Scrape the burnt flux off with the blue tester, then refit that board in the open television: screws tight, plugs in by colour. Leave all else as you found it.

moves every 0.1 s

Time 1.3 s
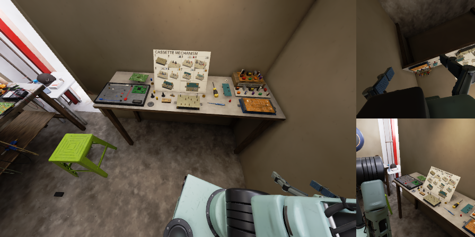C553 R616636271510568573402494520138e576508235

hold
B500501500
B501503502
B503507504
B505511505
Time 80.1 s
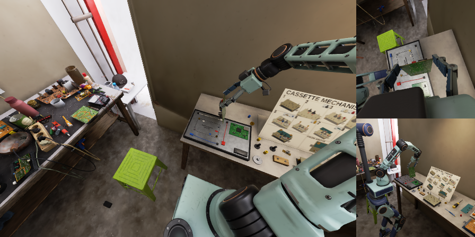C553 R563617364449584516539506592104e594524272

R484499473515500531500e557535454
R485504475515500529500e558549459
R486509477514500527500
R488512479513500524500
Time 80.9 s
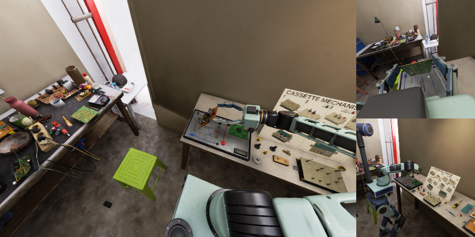C553 R553626347411527536537500593104e628565245

R513512494499500497500
R518510492496500490500
R519510492494500485500
R520512491491500480500
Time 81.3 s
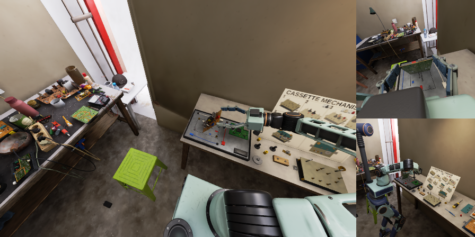C553 R559631344415539535537499593105e626557245

R520516492489500476500
R517518493489500474500
R514520494489500474500
R511522496489500474500
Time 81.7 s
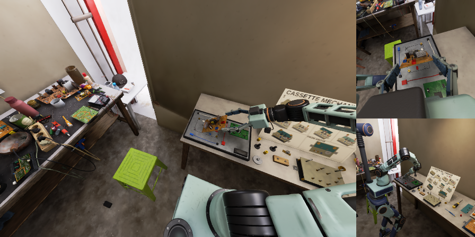C553 R567637341432568528538500593105e612535252

R508523497489500473500
R504523498490500475500
R502522499491500477500
R501518500493500482500
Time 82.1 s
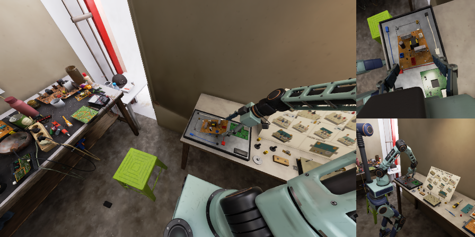C553 R570648340465593514538500593105e594522267

R499512500496500488500
R497505501499500497500
R493500503502499505500
R489497505505499512500
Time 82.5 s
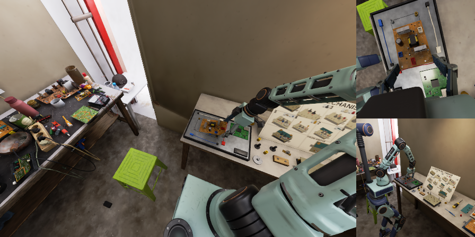C553 R570651340473596511538500593104e590521271

R487496505506500515500
R490496504506501513500
R492497504504500509500
R495498502502500505500
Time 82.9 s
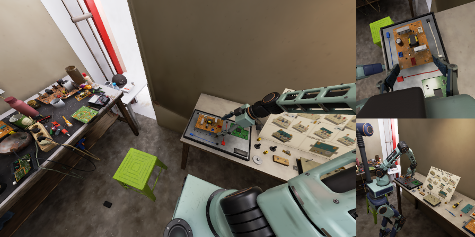C553 R565650342456588518538500593104e601527266

R499499501501500502500
hold
R500500500500500501500
hold
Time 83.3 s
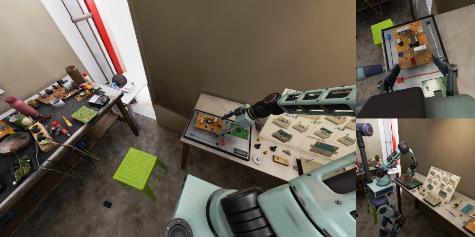C553 R564650342454587519537500593104e602528266

hold
hold
R499507498501501503500
R498515497502501505500
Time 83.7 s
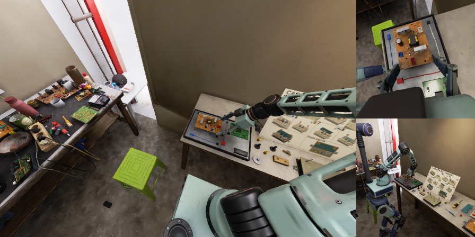C553 R564652342452585520538500592104e603529266

R499517497501501505500
R500513499
R500510500500500501500
R500508500
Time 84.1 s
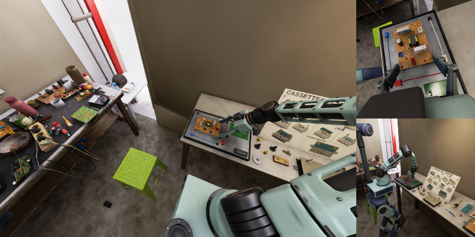C553 R563658341449584520539501592104e609535267

R500507500
R500506500
R500503500
hold
hold
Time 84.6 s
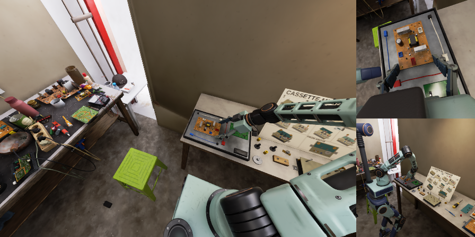C553 R563659342449583520538501592104e610537267

R500497500
R500493499
R499495499
R500501500500499500500
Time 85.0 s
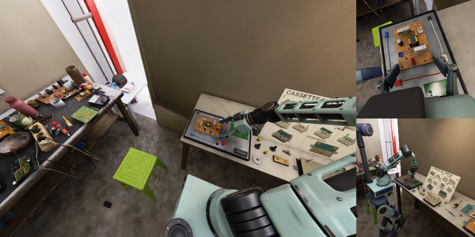C553 R563658341449584520539501592104e609535267

R500506500
R500507500
R500505500
hold
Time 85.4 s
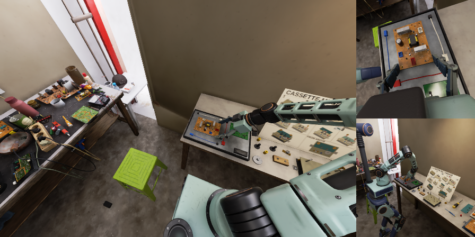C553 R563659342449583520538501592104e610537268

hold
R500500500
R500496499
R500494500500500500500
R500494500501500502500
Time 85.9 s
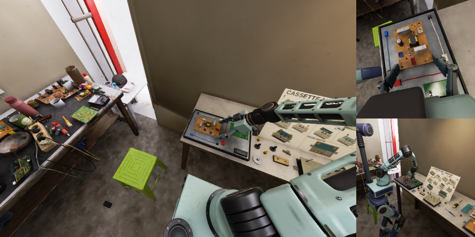C553 R564658341449584520538501592104e609536267

R500499500
R500504500
R500507500
R500506500
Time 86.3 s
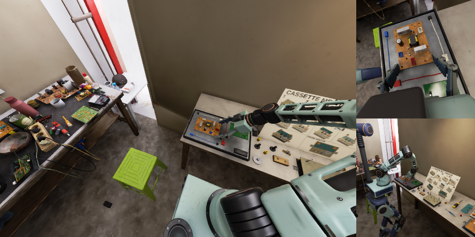C553 R563659341448583521538501592104e610538267

R500503500
hold
hold
R500504500500500499511
hold
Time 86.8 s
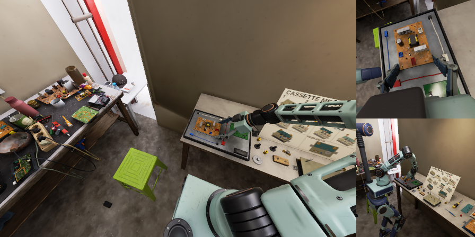C553 R564660341448583521538501592106e611538267

hold
hold
R501493499
R502482499
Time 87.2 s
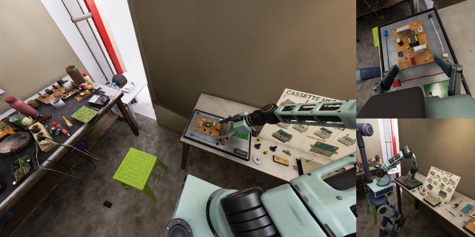C553 R564659341448583521538501592116e610537266

R502471498500500500491
R503465498
R505463497499501500472e481475485
R509463495497504500500
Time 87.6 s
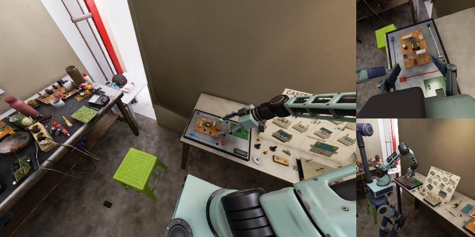C553 R565645340449583521539501592096e604528260

R518472489494512499483
R530488481489522497500
R539497475485529496487
R543500473484532496500
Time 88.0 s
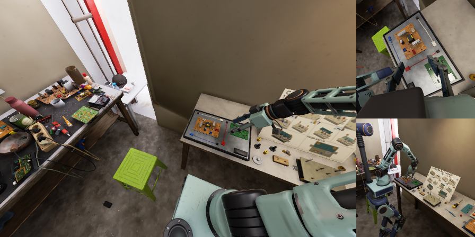C553 R577638333459589522564511576073e591517254

R544501472485533496486
R544501472487534495500
R544501472488536495486
R544500471490536495500
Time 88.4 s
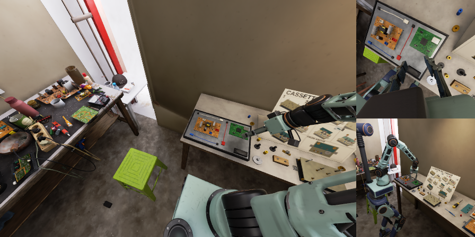C553 R594638322474594521591517537057e580510252

R543500472492535494486
R543500472492535494500
R544500472494536494486
R545500472497537494500
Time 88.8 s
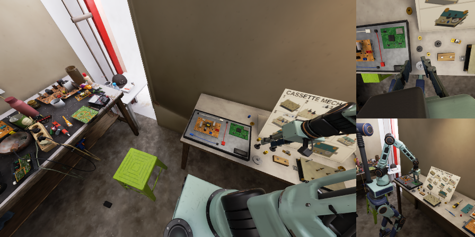C553 R615638308495598519596510475033e574508251

R542500473499535494487
R540500474499533494500
R533506482499527495494
R524517494499518496500
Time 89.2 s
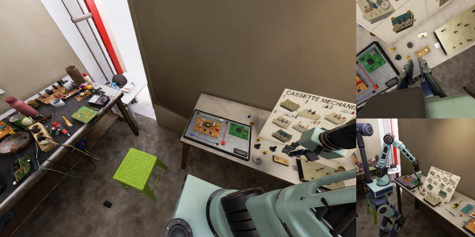C553 R632638298511598516574502433018e573508252

R514525504499509498500
R507526509
R503520507500501499500
R501509503
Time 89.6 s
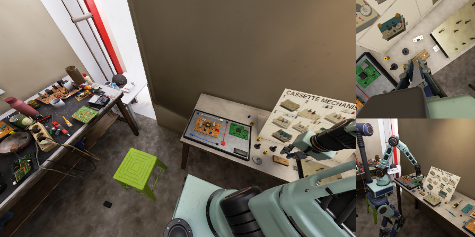C553 R636648300514598514568501427018e581512258

hold
hold
hold
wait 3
R501512500
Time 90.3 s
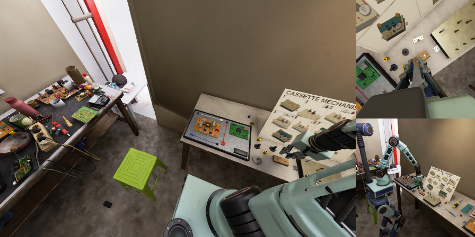C553 R636649301515598514568500427018e581512258

R501523499500500500497
R501524499
R500519499
R500515499
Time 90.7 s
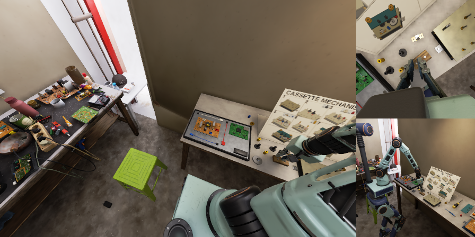C553 R637658300515598514568500427015e588516261

R500511500
R500506500
R500503500500500500493
R500503500500500500493
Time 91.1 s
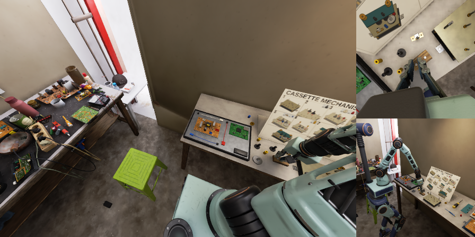C553 R637660300515598514568500427015e590517262

R500503500500500500493
R499503500500500500491
hold
hold
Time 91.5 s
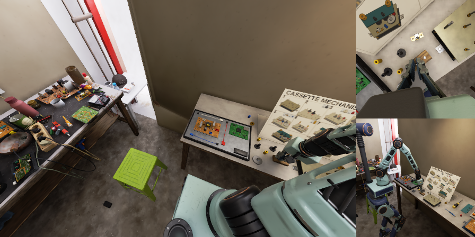C553 R637660300516598514568500427008e589517263

hold
hold
R500496500
R500489500
